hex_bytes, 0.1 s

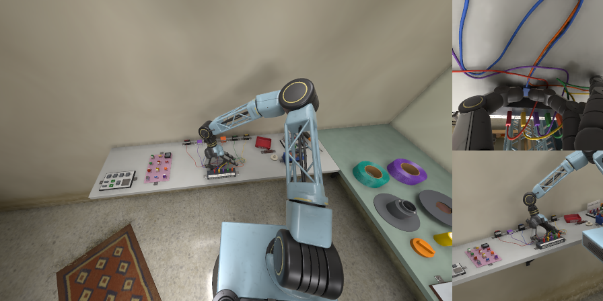R -50 826 539, 18 95 -27, 94 -9 32, 7, tips 0 -19 157, 30 119 162, 0 11 158, -30 116 165. Camera 832, 0 77 64, 100 0 0

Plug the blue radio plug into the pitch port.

800800800800800800FFF8007EF80D8007DF81B8008168128007EE80D
